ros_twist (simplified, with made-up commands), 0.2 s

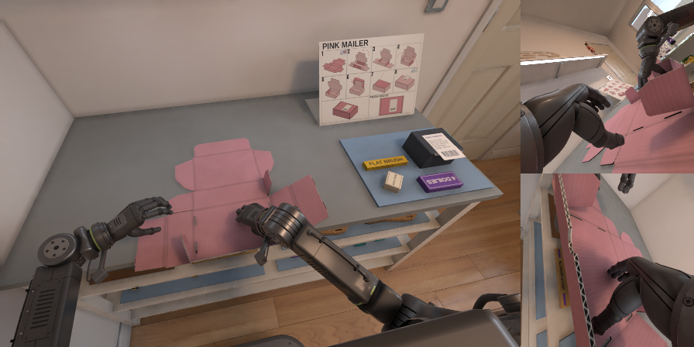R 428 -55 13, 14 -11 -98, 76 65 4, 81, tips 12 -12 102, 18 89 104, 4 89 106, -11 90 102, -23 88 86. L 466 172 75, 32 -65 -70, -30 63 -72, 54, tips 13 -6 105, 18 -70 105, 3 -76 105, -10 -76 102, -24 -80 90. Base. Head -11 50. Camera 125 -14 622, 62 -13 -77, -20 -98 0

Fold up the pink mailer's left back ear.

right_twist: {linear: {x: 0.001, y: -0.002, z: 0.000}, angular: {x: -0.03, y: -0.18, z: 0.02}}
right_gripper: {position: 0.073}
right_thumb: {thumb_x: 0.000, thumb_y: 0.000, thumb_z: 0.000}
right_index: {index_x: 0.000, index_y: 0.000, index_z: 0.000}
right_middle: {middle_x: 0.000, middle_y: 0.000, middle_z: 0.000}
right_ring: {ring_x: 0.000, ring_y: 0.000, ring_z: 0.000}
right_little: {little_x: 0.000, little_y: 0.000, little_z: 0.000}
left_twist: {linear: {x: 0.189, y: 0.037, z: -0.051}, angular: {x: 0.00, y: 0.00, z: 0.00}}
left_gripper: {position: 0.043}
left_thumb: {thumb_x: 0.000, thumb_y: 0.000, thumb_z: 0.000}
left_index: {index_x: 0.000, index_y: 0.012, index_z: 0.001}
left_middle: {middle_x: 0.000, middle_y: 0.020, middle_z: 0.000}
left_ring: {ring_x: 0.000, ring_y: 0.021, ring_z: 0.000}
left_little: {little_x: 0.000, little_y: 0.036, little_z: 0.005}
cmd_vel: {linear: {x: 0.000, y: 0.000}, angular: {z: 0.00}}
head: {pan: 0.00, tilt: 0.00}
